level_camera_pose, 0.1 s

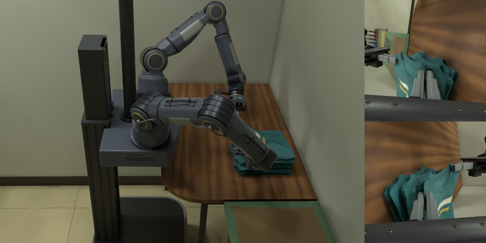R 295 1051 1317, -9 56 82, 9 -82 56, 4. L 266 1048 1501, -5 56 -83, -12 82 56, 4. Base. Camera 1163, 2 57 82, 100 -3 0
R574763579491556582509418556004 L567762625495556417488582556004 B500500500

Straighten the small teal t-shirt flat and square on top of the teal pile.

R574764579493553584507416554006 L566764625497554416491584554006
